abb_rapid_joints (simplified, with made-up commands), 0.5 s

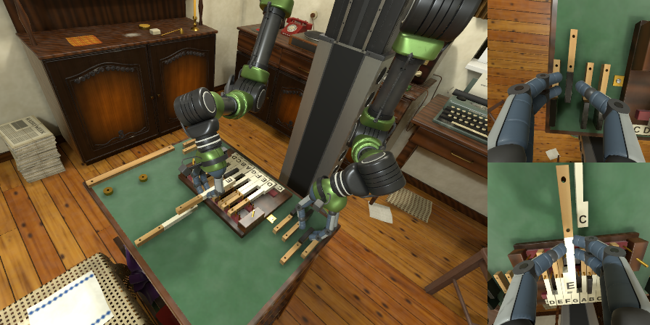R joints -19 21 93 35 -95 118, 566 9 868, 6 -3 -100, -1 -100 3, 6, tips 0 -11 144, 12 13 146, -12 13 146. L joints 21 -10 125 45 -109 80, 430 263 842, 30 2 -95, 0 -100 -3, 20, tips 0 19 145, 12 -18 147, -12 -18 146. Torso joints 582. Base. Camera 869 364 1397, -58 -47 -66, -70 71 11
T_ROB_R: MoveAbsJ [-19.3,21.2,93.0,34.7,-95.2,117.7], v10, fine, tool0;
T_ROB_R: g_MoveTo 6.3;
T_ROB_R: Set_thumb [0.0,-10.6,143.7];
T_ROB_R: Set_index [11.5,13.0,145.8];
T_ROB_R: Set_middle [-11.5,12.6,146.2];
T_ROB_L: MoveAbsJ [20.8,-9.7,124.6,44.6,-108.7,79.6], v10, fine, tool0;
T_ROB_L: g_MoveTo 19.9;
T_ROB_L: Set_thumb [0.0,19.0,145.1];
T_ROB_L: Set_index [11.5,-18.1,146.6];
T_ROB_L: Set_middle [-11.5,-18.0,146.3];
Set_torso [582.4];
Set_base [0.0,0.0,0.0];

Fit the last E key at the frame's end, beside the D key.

T_ROB_R: MoveAbsJ [-13.8,8.4,111.1,35.3,-103.6,116.5], v200, fine, tool0;
T_ROB_R: g_MoveTo 0.0;
T_ROB_R: Set_thumb [0.0,15.4,128.6];
T_ROB_R: Set_index [11.5,-9.5,135.1];
T_ROB_R: Set_middle [-11.5,-10.3,134.3];
T_ROB_L: MoveAbsJ [20.7,-9.8,124.1,44.1,-108.2,79.2], v10, fine, tool0;
T_ROB_L: g_MoveTo 19.6;
T_ROB_L: Set_thumb [0.0,18.3,145.1];
T_ROB_L: Set_index [11.5,-17.7,146.6];
T_ROB_L: Set_middle [-11.5,-18.3,146.4];
